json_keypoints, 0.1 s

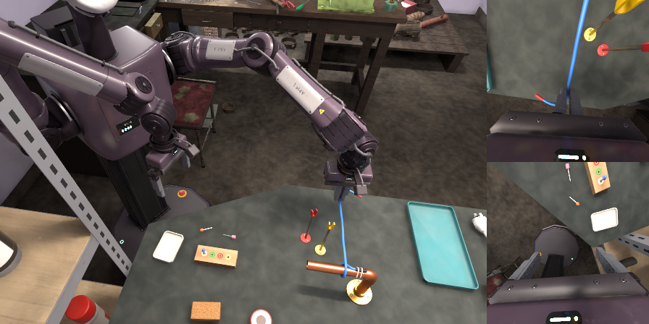R 303 -30 945, 3 -5 -100, 26 -96 5, 110. L 667 258 899, 3 0 -100, -80 -60 -2, 6. Camera 797 -286 1621, -44 48 -76, 74 67 0
{"right": {"points": [299.1, -24.7, 1065.3, 286.0, 32.3, 942.0, 320.3, -92.9, 949.0]}, "left": {"points": [663.3, 257.9, 1019.0, 656.4, 249.8, 898.7, 676.9, 265.2, 899.3]}}

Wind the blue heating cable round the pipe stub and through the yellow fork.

{"right": {"points": [298.4, -21.7, 1065.6, 285.3, 35.1, 942.2, 319.8, -90.1, 949.5]}, "left": {"points": [668.9, 252.3, 1038.3, 665.8, 242.9, 918.0, 684.4, 261.8, 918.9]}}
